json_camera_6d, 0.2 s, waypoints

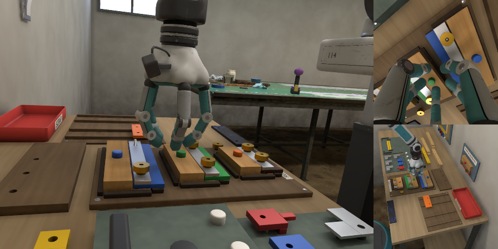R -26 21 468, -9 97 23, -31 -24 92, 37, tips 0 -27 147, 25 -9 147, 16 21 147, -15 22 147, -25 -9 147. Base. Camera 195, 8 -97 -23
{"arm": {"position": [-0.026, 0.021, 0.468], "rotation": [-0.946, -0.010, -0.325, -0.313, -0.242, 0.918], "gripper": 0.037, "thumb": [0.000, -0.027, 0.147], "index": [0.025, -0.009, 0.147], "middle": [0.016, 0.021, 0.147], "ring": [-0.015, 0.022, 0.147], "little": [-0.025, -0.009, 0.147]}, "base": [0.000, 0.000, 0.000]}

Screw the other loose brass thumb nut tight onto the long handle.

{"arm": {"position": [0.014, 0.010, 0.527], "rotation": [-0.471, 0.164, -0.867, -0.878, -0.180, 0.444], "gripper": 0.037, "thumb": [0.000, -0.026, 0.146], "index": [0.025, -0.009, 0.146], "middle": [0.016, 0.021, 0.146], "ring": [-0.015, 0.022, 0.146], "little": [-0.025, -0.009, 0.146]}, "base": [0.000, -0.001, 0.000]}
